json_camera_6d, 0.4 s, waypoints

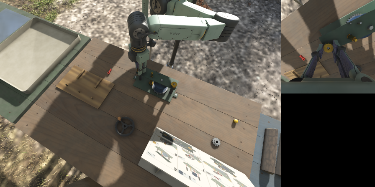R -5 -129 676, 2 41 91, 58 74 -34, 27. Base. Camera 1496, -2 -41 -91
{"arm": {"position": [-0.005, -0.129, 0.676], "rotation": [0.813, -0.537, 0.226, 0.582, 0.736, -0.344], "gripper": 0.027}, "base": [0.000, 0.000, 0.000]}

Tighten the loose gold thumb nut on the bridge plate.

{"arm": {"position": [-0.005, -0.127, 0.675], "rotation": [0.811, -0.538, 0.229, 0.584, 0.733, -0.349], "gripper": 0.039}, "base": [0.000, 0.000, 0.000]}
